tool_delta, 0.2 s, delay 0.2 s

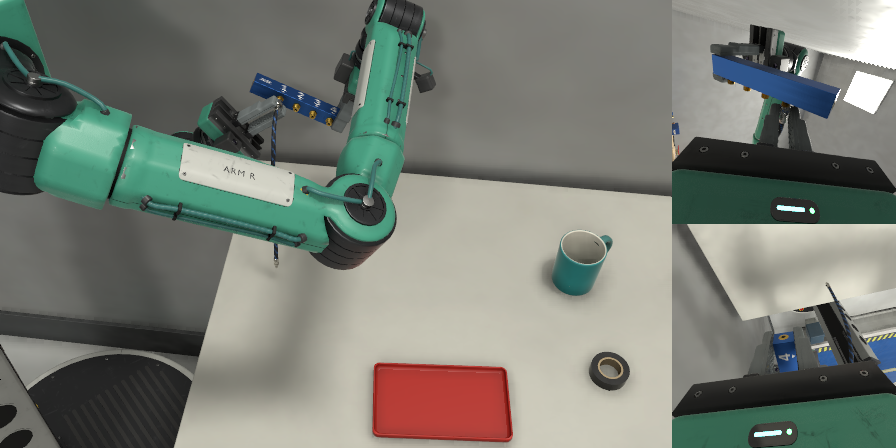R -4 946 1026, -41 91 -3, -11 -8 -99, 25. L -111 906 1008, 80 -59 -5, -58 -80 12, 12. Camera 1214, -1 77 64, 100 1 0

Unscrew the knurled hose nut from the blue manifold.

R500499499500498501475 L499497501470500499488
